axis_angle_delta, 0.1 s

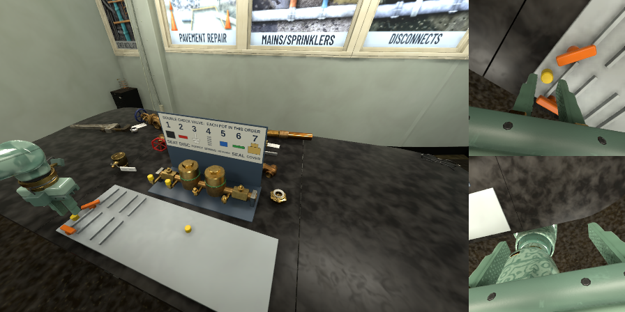R 340 -285 407, 0 -1 -100, -25 -97 1, 110. L 486 565 49, -2 1 -100, 17 -98 -1, 28. Base. Head 6 36. Camera 216 9 500, 80 8 -59, 10 -100 0

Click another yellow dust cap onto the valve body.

right position: 0.0 0.0 0.0
left position: 0.0 0.0 -1.6; rotation: 0.19 -0.98 -0.08 0.2
base: 0.0 0.0 0.0
